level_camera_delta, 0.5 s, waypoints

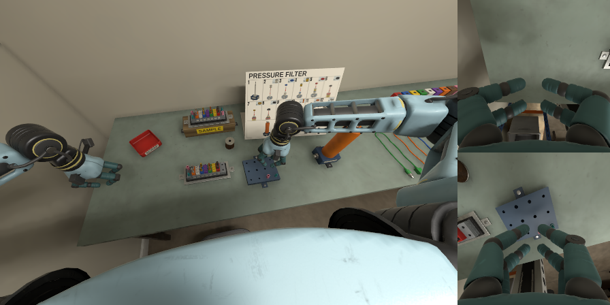R 154 509 279, -1 100 0, 98 1 -17, 12, tips 19 -14 131, 19 14 131, -19 14 131, -19 -14 131. L -406 487 188, 0 100 0, 98 0 19, 20, tips 19 18 109, 19 -18 109, -19 -18 109, -19 18 109. Base. Head -11 58. Camera 623, 0 85 52, 100 0 0

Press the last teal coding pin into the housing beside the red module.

R555551495500519499501t500500500i500501500m500500500r500500500 L500500500500500500499t500500500i500500500m500500500r500500500 B500500500
